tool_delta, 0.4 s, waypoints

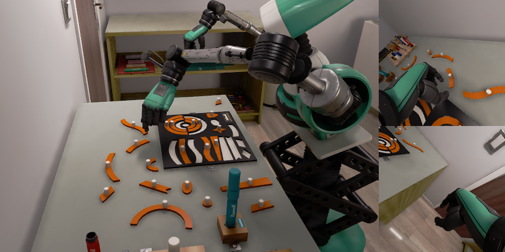R 21 435 1393, 0 100 0, -92 0 -39, 15, tips 15 25 124, 15 68 125, 6 44 74, -9 40 65, -21 39 59. L -117 489 896, -16 98 8, 42 0 91, 15, tips 15 -25 125, 15 -69 125, 6 -43 74, -10 -40 66, -21 -39 60. Base. Camera 550, 0 48 88, 100 0 0

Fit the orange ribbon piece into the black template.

R500500500500500500501t500500500i500500500m500500500r500499500l500500500 L521456515498507514499t500500499i500500500m500500500r500500500l500500500 B500500500
